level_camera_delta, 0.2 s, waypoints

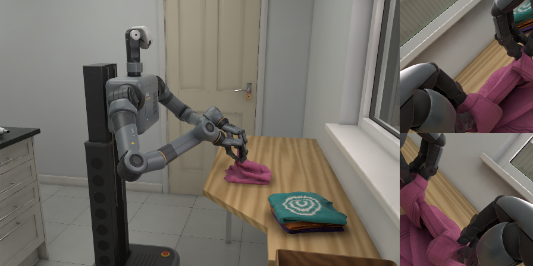R 173 505 1434, 31 94 10, 90 -33 28, 0, tips 17 44 121, 25 59 125, 6 60 125, -13 52 121. L 193 502 1576, 27 95 -18, -80 32 50, 0, tips 16 -47 120, 25 -59 126, 6 -54 124, -13 -49 121. Base. Camera 614, 0 26 97, 100 0 0

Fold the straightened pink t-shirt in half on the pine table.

R489514501500501496500t505530483i498476489m500487493r500500500 L489514502498501497500t506472483i498527487m500511495r500500500 B500500500
